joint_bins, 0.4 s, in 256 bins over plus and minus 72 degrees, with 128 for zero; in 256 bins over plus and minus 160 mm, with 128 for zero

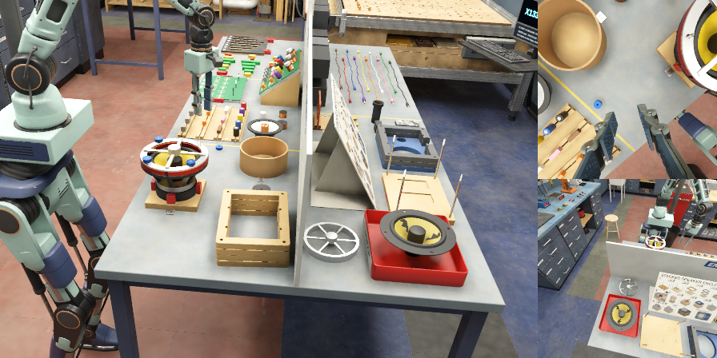R joints -13 24 20 107 -10 51 65, 434 223 199, 0 0 -100, -46 -89 0, 36. Torso joints 436. Base. Camera 757 -1196 831, -6 85 -53, 99 10 4

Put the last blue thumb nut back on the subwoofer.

109 153 120 108 123 122 155 67 128 128 128 128
